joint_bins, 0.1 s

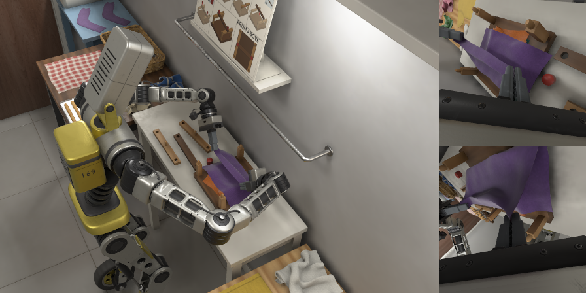R joints 69 63 -76 84 -52 82 21, 433 -250 111, -18 71 -68, -20 -71 -68, 2. L joints 55 24 -56 89 95 -77 57, 435 -24 111, -20 -70 -68, -19 71 -68, 2. Torso joints 437. Base. Camera -246 -1232 1485, 36 61 -70, 87 -49 1

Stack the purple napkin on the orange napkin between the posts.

127 129 128 130 128 128 129 0 126 129 128 130 128 128 129 0 128 128 128 128
